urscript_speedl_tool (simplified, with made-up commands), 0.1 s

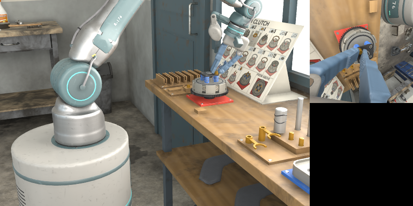R 209 333 1370, -41 91 7, -90 -42 13, 8. Base. Camera 437, -1 31 95, 100 3 0

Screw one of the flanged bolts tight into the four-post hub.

speedl(in_tool([-0.010, -0.009, -0.003, 0.03, -0.59, 1.23]), a=5)
rq_move(255)
set_base([0.000, 0.000, 0.00])
